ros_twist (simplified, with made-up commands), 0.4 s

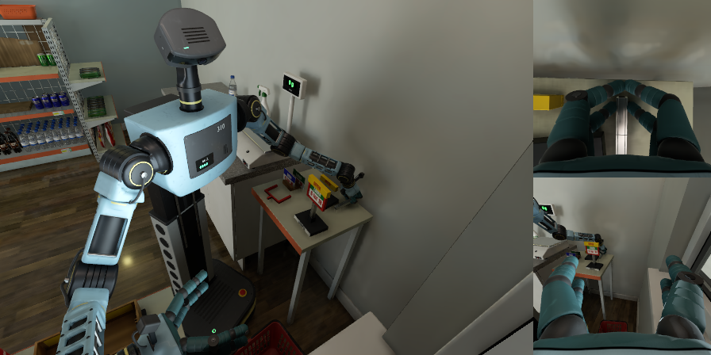R 431 -334 394, 29 95 -7, 96 -29 5, 112, tips 19 -66 131, 19 66 131, -19 66 131, -19 -66 131. L 489 576 33, 22 45 -87, 89 -45 0, 0, tips 19 9 127, 19 -4 125, -19 -14 130, -19 14 130. Base. Camera 606 -491 865, -40 69 -60, 84 54 5

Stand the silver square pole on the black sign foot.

right_twist: {linear: {x: -0.002, y: 0.000, z: 0.001}, angular: {x: 0.00, y: 0.00, z: 0.00}}
right_gripper: {position: 0.112}
right_thumb: {thumb_x: 0.000, thumb_y: 0.000, thumb_z: 0.000}
right_index: {index_x: 0.000, index_y: 0.000, index_z: 0.000}
right_middle: {middle_x: 0.000, middle_y: 0.000, middle_z: 0.000}
right_ring: {ring_x: 0.000, ring_y: 0.000, ring_z: 0.000}
left_twist: {linear: {x: -0.011, y: -0.019, z: 0.115}, angular: {x: 0.00, y: 0.00, z: 0.01}}
left_gripper: {position: 0.000}
left_thumb: {thumb_x: 0.000, thumb_y: -0.041, thumb_z: -0.025}
left_index: {index_x: 0.000, index_y: 0.056, index_z: -0.042}
left_middle: {middle_x: 0.000, middle_y: 0.054, middle_z: -0.044}
left_ring: {ring_x: 0.000, ring_y: -0.053, ring_z: -0.044}
cmd_vel: {linear: {x: 0.000, y: 0.000}, angular: {z: 0.000}}
